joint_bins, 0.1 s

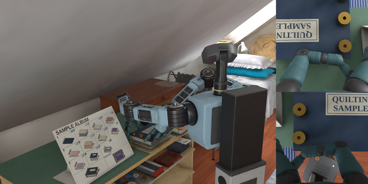R joints 110 -14 -114 95 -103 58 1, 391 170 64, 41 19 -89, 43 -90 1, 55, tips 18 -92 115, 19 -21 85, -19 38 131, -19 -38 130. L joints 81 29 -85 49 -77 106 135, 525 229 64, -43 -18 -88, -39 92 0, 55, tips 18 92 115, 19 21 85, -19 -38 131, -19 38 131. Torso joints 636. Base. Camera -1050 974 850, 86 -42 -29, -44 -90 -3

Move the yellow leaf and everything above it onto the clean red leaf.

127 127 127 127 127 127 129 124 128 128 128 128 128 128 128 128 128 128 128 128 127 127 128 126 128 127 127 124 128 128 128 128 128 128 128 128 128 128 128 128 128 128 128 128
